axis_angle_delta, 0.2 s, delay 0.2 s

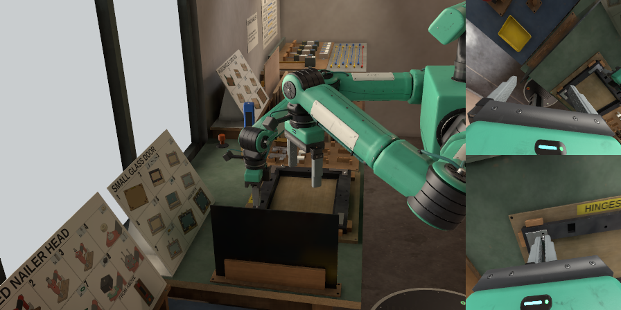R 641 152 63, 0 0 -100, 1 -100 0, 8. L 462 421 308, -1 0 -100, 56 -83 0, 110. Base. Camera 342 1461 821, 25 -88 -41, -97 -25 -6

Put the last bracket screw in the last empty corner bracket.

right position: 0.2 0.0 -1.0; gripper: 0.0
left position: 0.0 0.0 0.0
base: 0.0 0.0 0.0
